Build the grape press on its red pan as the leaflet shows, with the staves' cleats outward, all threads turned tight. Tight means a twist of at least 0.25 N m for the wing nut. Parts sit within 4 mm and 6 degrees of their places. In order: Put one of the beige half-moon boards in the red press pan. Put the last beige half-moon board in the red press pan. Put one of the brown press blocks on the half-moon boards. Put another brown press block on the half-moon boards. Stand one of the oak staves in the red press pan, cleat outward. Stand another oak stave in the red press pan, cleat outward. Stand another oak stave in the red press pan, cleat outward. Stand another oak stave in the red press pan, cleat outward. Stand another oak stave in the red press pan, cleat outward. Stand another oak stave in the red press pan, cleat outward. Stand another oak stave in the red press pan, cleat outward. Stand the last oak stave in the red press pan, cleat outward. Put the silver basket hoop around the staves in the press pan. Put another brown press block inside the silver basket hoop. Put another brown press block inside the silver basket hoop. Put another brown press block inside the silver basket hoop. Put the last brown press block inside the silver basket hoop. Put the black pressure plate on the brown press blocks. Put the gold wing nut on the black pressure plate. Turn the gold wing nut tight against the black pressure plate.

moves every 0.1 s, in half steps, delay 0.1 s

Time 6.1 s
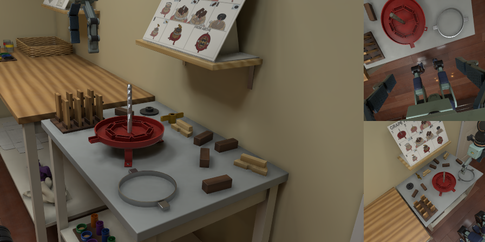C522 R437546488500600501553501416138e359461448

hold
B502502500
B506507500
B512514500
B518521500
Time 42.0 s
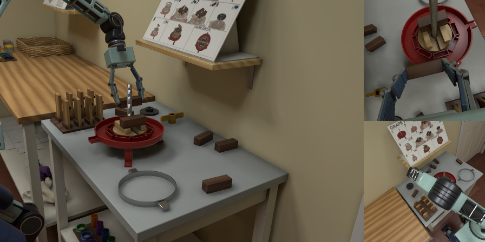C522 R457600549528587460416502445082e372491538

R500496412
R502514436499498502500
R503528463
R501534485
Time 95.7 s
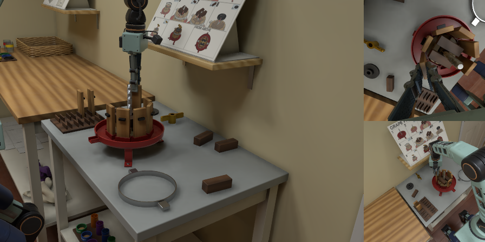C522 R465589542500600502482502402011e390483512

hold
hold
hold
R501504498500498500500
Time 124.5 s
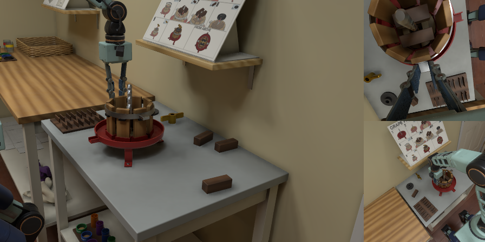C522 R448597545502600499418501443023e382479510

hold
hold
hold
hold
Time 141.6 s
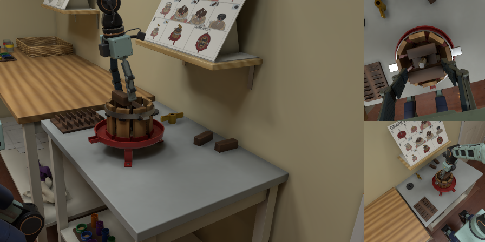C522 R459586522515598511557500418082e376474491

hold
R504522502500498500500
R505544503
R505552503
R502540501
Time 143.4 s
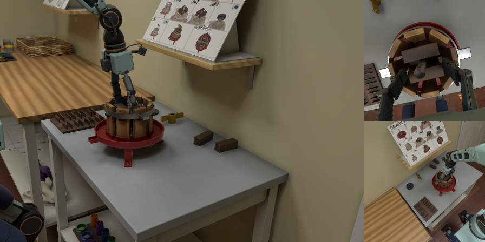C522 R459595522514598511558501418090e381475492

R501456507497494496500
R508456524492488489500
R515458544485478481500
R524466562479470476500
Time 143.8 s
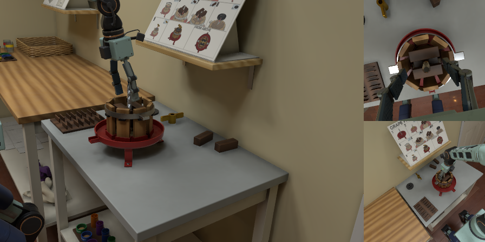C522 R460585528522597507565491425090e375474492

R528478571472464472500
R529492574466460471504
R532502573459458470500
R536514566455456470507
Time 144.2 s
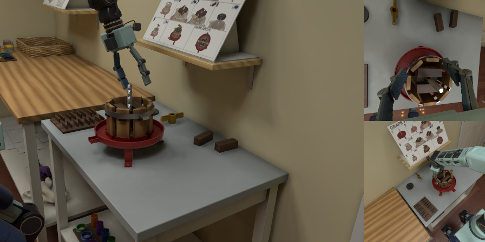C522 R467583543542590492578459453094e378476501

R538526556451456472500
R541534546449458476504
R543540538445460480500
R547544531443462484503
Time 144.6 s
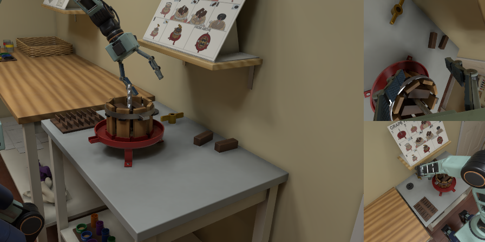C522 R475590554562575476577436501101e385484519

R551546524440466489500
R556550518437470495503
R562554512437472499500
R565556505442476504500
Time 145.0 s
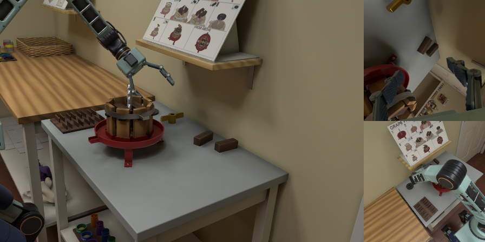C522 R487601559572558462569444547107e394500537

R571558498444480509500
R575560490446482517500
R576562479452486523500
R577562470460490524500
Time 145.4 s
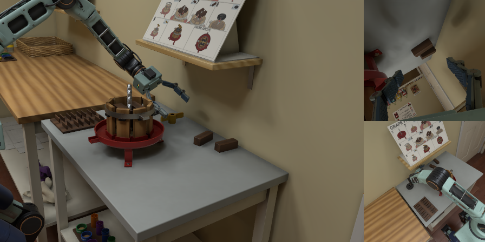C522 R503613558572549451565477572107e406522546

R575560465472492524500
R567550463480494521500
R548536469491496513500
R529522479497498505500
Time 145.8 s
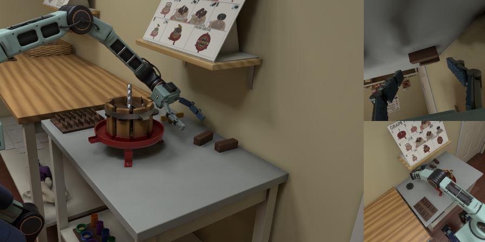C522 R517624552567550445564499577107e417537544

R513508489
hold
R499500497500500500500
hold
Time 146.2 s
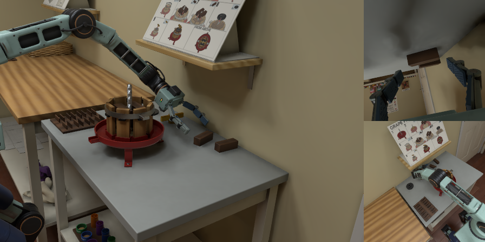C522 R519625551567551446564499577107e418538543

R507506495
R518514487500498500500
R526520480
R527520478500498500500
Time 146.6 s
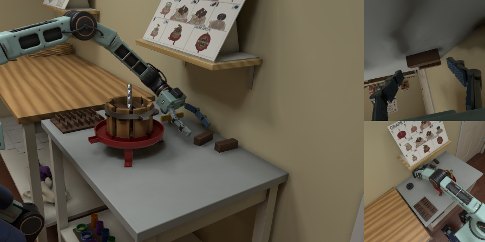C522 R522628548567551446563499578107e420540542

R523516482
R514508489
R507504495
hold
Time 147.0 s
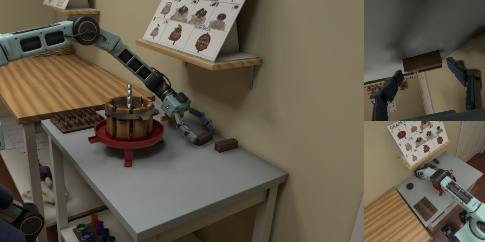C522 R526630546567551446563499578107e421542541

hold
R500500500500500500465
hold
hold
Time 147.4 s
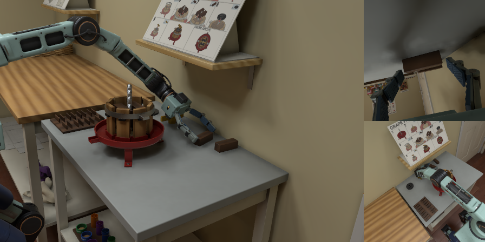C522 R526630545568551446563499578095e422543541

hold
hold
hold
hold
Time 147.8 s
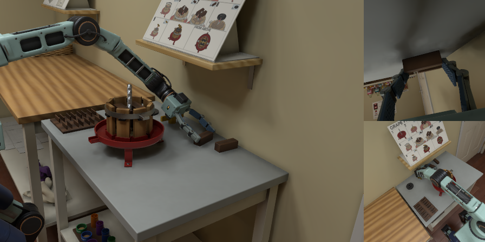C522 R526630545567550446563499578082e422543541

hold
R494478499501500498500
R484454501501500494500
R465428502501498485500
R445418505499498479500
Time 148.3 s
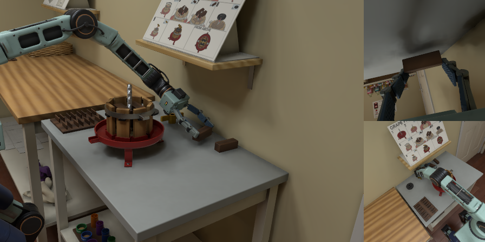C522 R522621545571547447562495579082e417533542

R431410507499500477500
R424410508499502477500
R418410507499504481500
R413410507497504485500
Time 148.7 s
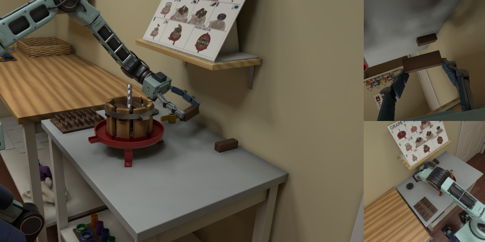C522 R505602547578535448559485579082e402515545

R412412504496506491500
R410418500496508498500
R403424497498512504500
R401436491501516507500
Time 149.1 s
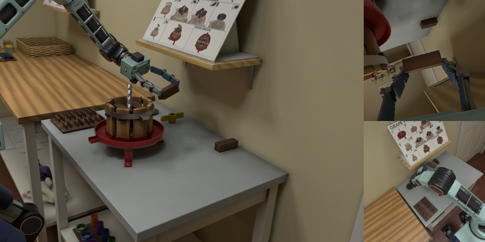C522 R485584547577532445562485577082e388500541

R399454486504520513500
R402472476508522520500
R417492461506524523500
R433510452504524522500
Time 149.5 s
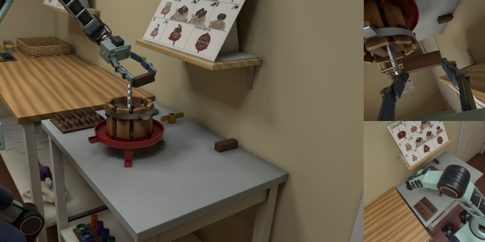C522 R467577543566542438572489568082e381491534

R453530446501520521500
R469544450498516517500
R485546468499510511500
R494540486
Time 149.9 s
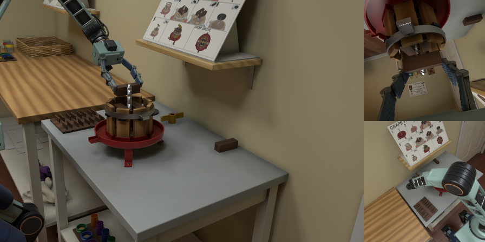C522 R457585531550550430582499558082e383489531

R497524496
R500510500
hold
hold
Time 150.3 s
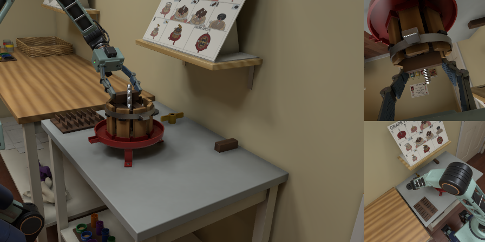C522 R457589531550551430582499557082e383491532

R502502496
R503506495
R504506497
R503504499
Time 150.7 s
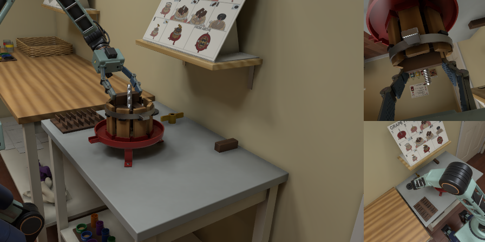C522 R458590530550551430582499557082e384491532

R500508500
R500512500
hold
R499504502
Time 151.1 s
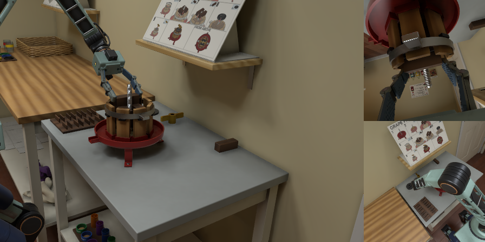C522 R458591530550550429582500557082e385492533

hold
hold
R500504500502500501510
R500504500502500501507
hold
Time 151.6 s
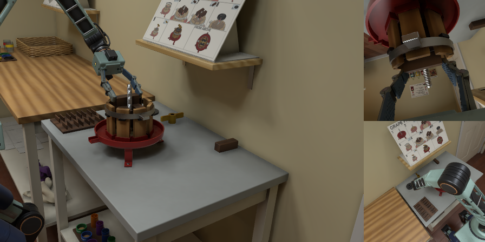C522 R458592530550551430582500557088e385492533

hold
R494494508
R484484521
R483476532504500497500
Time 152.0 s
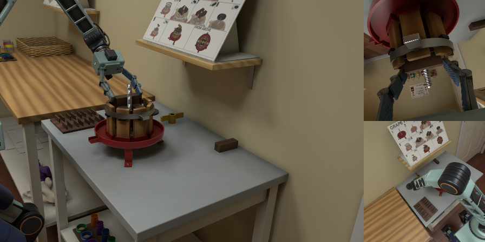C522 R456590532550551430582500558090e384491533

R491470531507502495500
R508466529517506489500
R526460527532508483500
R547458522544512476500
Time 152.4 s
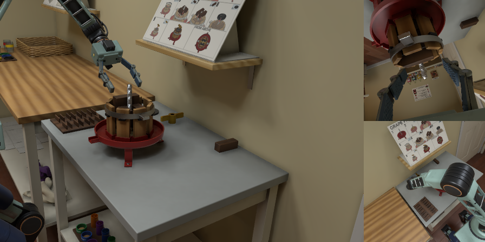C522 R457583539552556436583485553090e381488529

R563460513555516472500
R571472503559518474492
R573484493562520476500
R576498483564522477487
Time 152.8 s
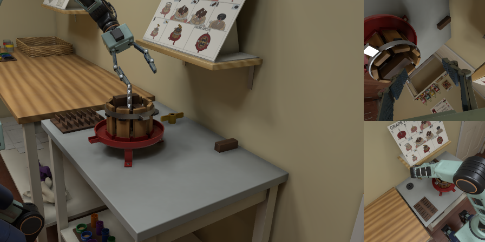C522 R473576540556570456583450526082e380482518

R574512475565522480500
R571526472563522483492
R568536468561522487500
R567546467558522492492
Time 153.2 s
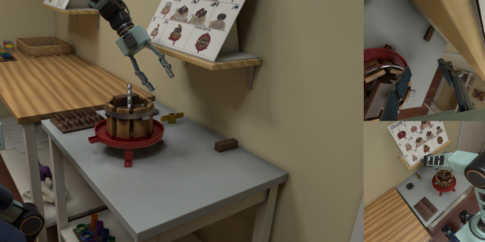C522 R489581534560577480576437483068e383480510

R565554466558522496500
R563560470556522500493
R565562471554522501500
R568564472552522504500
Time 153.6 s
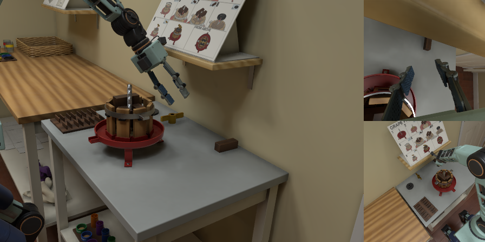C522 R504592528560580503568451446056e395483504

R569566475549522510500
R575566478547522513500
R575564485544520516500
R576564492539518516497
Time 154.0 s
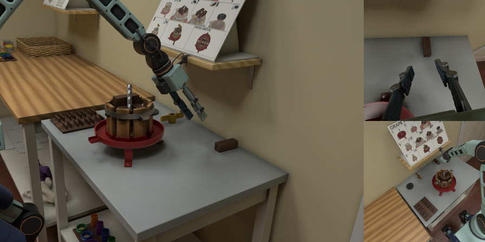C522 R520606523554581521560480422055e416496484

R574564500533516515500
R560558506523512512500
R540550510514506507500
R522534509
